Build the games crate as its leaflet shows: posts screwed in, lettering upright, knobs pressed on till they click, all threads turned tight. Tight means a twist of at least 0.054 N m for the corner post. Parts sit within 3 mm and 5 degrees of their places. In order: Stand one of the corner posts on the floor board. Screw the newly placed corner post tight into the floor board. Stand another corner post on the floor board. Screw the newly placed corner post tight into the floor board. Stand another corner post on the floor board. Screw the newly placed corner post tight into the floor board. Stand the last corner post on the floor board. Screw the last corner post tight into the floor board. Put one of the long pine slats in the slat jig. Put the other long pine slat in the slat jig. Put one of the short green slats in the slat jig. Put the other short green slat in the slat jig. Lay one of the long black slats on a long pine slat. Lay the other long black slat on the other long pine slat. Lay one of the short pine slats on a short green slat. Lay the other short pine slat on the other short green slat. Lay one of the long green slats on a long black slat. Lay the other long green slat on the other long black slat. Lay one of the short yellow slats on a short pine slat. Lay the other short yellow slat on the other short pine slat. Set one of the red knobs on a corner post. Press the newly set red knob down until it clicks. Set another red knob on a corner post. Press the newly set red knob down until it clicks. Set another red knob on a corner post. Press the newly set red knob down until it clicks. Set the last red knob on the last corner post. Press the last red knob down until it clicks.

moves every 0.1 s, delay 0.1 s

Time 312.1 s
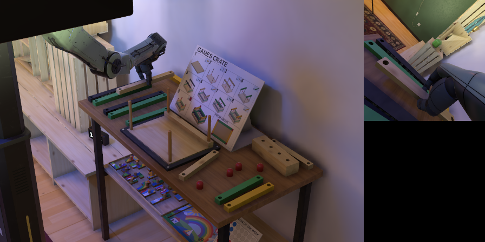C531 R458804832514599510441500581009t519536648i522575650m508554576r487552568e429735731

B467500501
B463500501
B469500501
B482500501
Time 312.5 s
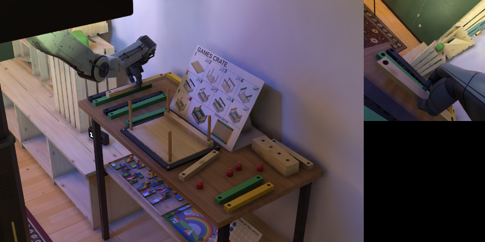C531 R446803823514598510441500581009t519536648i522575650m508554576r487552568e419735724

hold
Rt504523493
hold
hold
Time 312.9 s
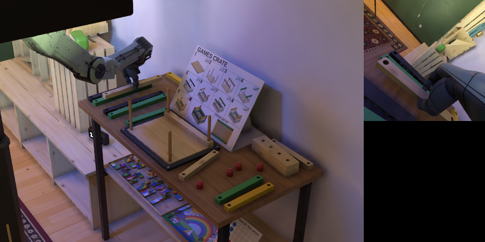C531 R445804823514599510441500581009t520536648i522575650m508554576r487552568e415736721

hold
R499500500
hold
hold
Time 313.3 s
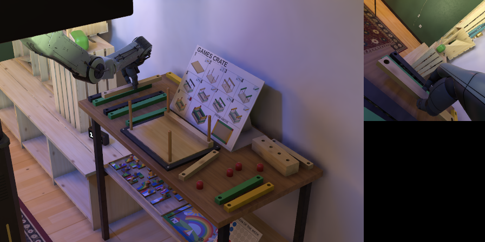C531 R444804822514598510441500581009t520536648i522575650m508554576r487552568e415735721

hold
R500498498
R501491493500504500500
R503483488500508500500
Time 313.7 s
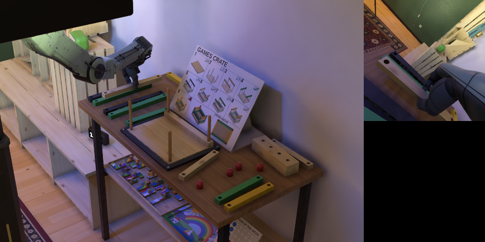C531 R444803822514598510442500581009t520536648i522575650m508554576r487552568e415736721

R505478483500511500500
R505475480500512500500
R505475477500513500500
R507473473499515500500
